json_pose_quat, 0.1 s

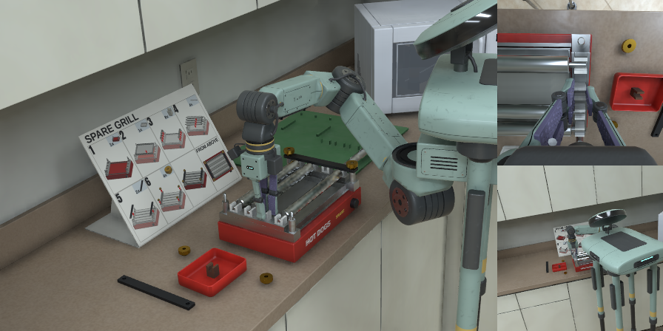R 558 118 112, 0 0 -100, 25 97 0, 17. Base. Camera 32 1466 894, 35 -84 -42, -93 -35 -7
{"arm": {"position": [0.558, 0.118, 0.112], "rotation": [0.002, -0.128, -0.992, -0.002], "gripper": 0.017}, "base": [0.000, 0.000, 0.000]}

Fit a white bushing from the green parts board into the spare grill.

{"arm": {"position": [0.558, 0.118, 0.109], "rotation": [0.001, -0.128, -0.992, -0.001], "gripper": 0.000}}
